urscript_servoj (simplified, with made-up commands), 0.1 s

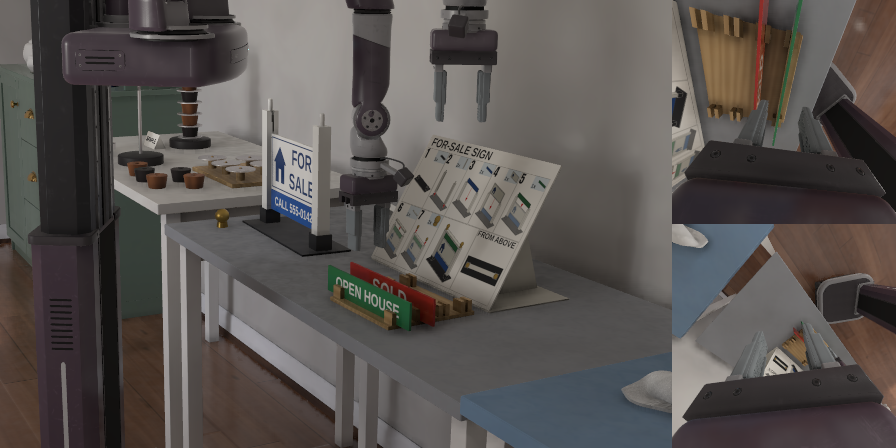R joints 9 22 47 63 0 47 -99, 504 -260 404, 1 0 -100, -100 0 -1, 51. L joints -30 86 -10 103 34 1 118, 373 8 135, 0 -1 -100, -85 -53 1, 44. Torso joints 931. Base. Camera 348 -1844 602, -2 97 -23, 100 2 2
right: servoj([0.1563, 0.3906, 0.8215, 1.0924, -0.0017, 0.8286, -1.7262])
right: rq_move(115)
left: servoj([-0.5207, 1.4980, -0.1674, 1.7984, 0.5880, 0.0120, 2.0600])
left: rq_move(135)
set_torso([0.931])
set_base([0.000, 0.000, 0.0000])

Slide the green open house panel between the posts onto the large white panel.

left: servoj([-0.5202, 1.5212, -0.1836, 1.7898, 0.5623, 0.0144, 2.0853])
